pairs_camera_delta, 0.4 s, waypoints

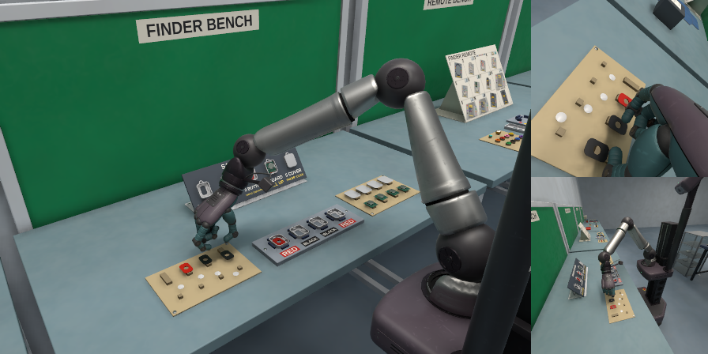R -112 163 971, 3 90 44, -80 28 -52, 20, tips 17 23 107, 17 71 108, 6 43 74, -10 40 66, -21 39 60. Base. Camera 625, -1 -89 -46

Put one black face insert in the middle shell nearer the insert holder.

position x=-32 y=+21 z=-3 rotation rx=+0.6 ry=-0.4 rz=+0.5 grip=+1 thumb thumb_x=+0 thumb_y=+0 thumb_z=+0 index index_x=+0 index_y=+0 index_z=+0 middle middle_x=+0 middle_y=+0 middle_z=+0 ring ring_x=+0 ring_y=+0 ring_z=+0 little little_x=+0 little_y=+1 little_z=-1 | base forward=+0 left=+0 turn_left=+0.0
